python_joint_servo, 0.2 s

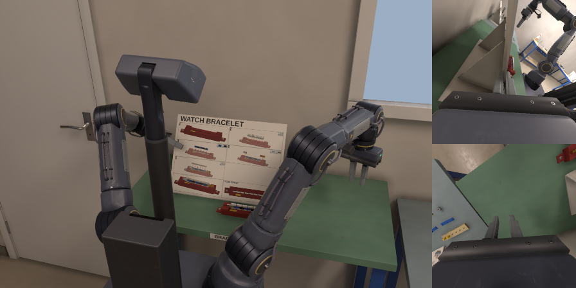R joints 32 8 7 77 -19 87 -1, 383 -472 180, 0 0 -100, 41 91 0, 23. L joints 4 37 -19 74 55 104 88, 499 171 159, -17 -94 -29, -87 0 50, 3. Torso joints 483. Base. Camera -766 -379 887, 84 27 -47, 29 -96 -3
right.servo_j([0.554, 0.133, 0.120, 1.342, -0.329, 1.513, -0.023])
right.gripper.move(0.023)
left.servo_j([0.067, 0.650, -0.336, 1.292, 0.952, 1.814, 1.538])
left.gripper.move(0.003)
torso.move(0.483)
base.move(0.000, 0.000, 0.000)

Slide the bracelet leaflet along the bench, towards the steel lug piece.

left.servo_j([0.109, 0.660, -0.344, 1.247, 0.939, 1.862, 1.533])
left.gripper.move(0.000)
